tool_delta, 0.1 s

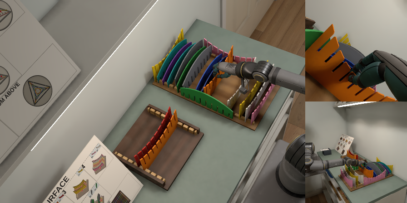R 77 1369 1014, -38 89 25, -75 -45 49, 0, tips 13 34 104, 18 47 105, 4 47 105. Base. Camera 1453, -11 83 55, 99 14 0

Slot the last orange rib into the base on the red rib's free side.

R500514471505497499499t501510496i499493497m500497499 B500500500
